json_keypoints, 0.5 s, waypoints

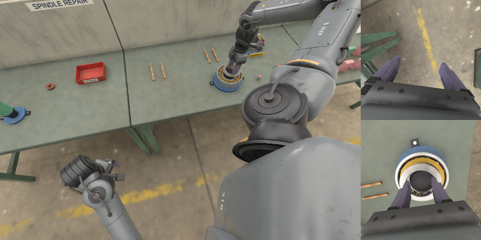R 79 -745 101, 0 0 -100, -46 89 0, 49. L 462 -35 85, 0 0 -100, 0 100 0, 94. Base. Head -73 64. Camera 178 -59 736, 12 -42 -90, -96 -29 0
{"right": {"points": [78.6, -744.1, 220.8, 94.7, -775.2, 100.9, 62.6, -713.9, 100.6]}, "left": {"points": [462.0, -34.8, 204.9, 461.9, 22.3, 84.9, 461.9, -91.7, 84.8]}, "base": [0.0, 0.0, 0.000], "head": [-1.281, 1.118]}

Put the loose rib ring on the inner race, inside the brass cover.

{"right": {"points": [81.1, -739.6, 216.8, 101.3, -777.9, 96.8, 61.3, -701.3, 96.7]}, "left": {"points": [462.0, -35.2, 204.9, 462.0, 21.8, 84.9, 462.0, -92.2, 84.9]}, "base": [0.1, 0.1, 0.000]}
